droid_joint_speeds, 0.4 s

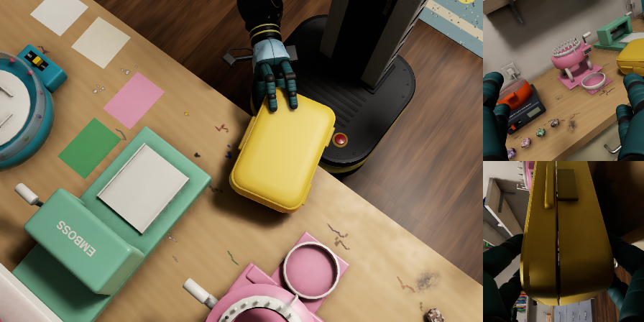R joints -15 27 -42 116 -139 2 -37, 377 38 59, 66 74 -11, -1 -13 -99, 68, tips 19 -41 130, 19 43 131, -19 43 131, -19 -41 131. L joints -38 0 72 127 120 -77 -5, 275 430 225, 93 -37 -7, -36 -83 -43, 112, tips 19 66 131, 19 -66 131, -19 -66 131, -19 66 131. Torso joints 633. Camera 688 220 902, -21 -20 -96, -63 78 -2

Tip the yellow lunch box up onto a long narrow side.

[0.62, 0.32, -0.14, 0.21, 0.23, 0.60, -0.08, 0.53, 0.000, 0.000, 0.000, 0.000, 0.000, 0.000, 0.000, 0.000, 0.000, 0.000, 0.000, 0.000, 0.00, 0.00, 0.00, 0.00, 0.00, 0.00, 0.00, 0.00, 0.000, 0.000, 0.000, 0.000, 0.000, 0.000, 0.000, 0.000, 0.000, 0.000, 0.000, 0.000, 0.000]
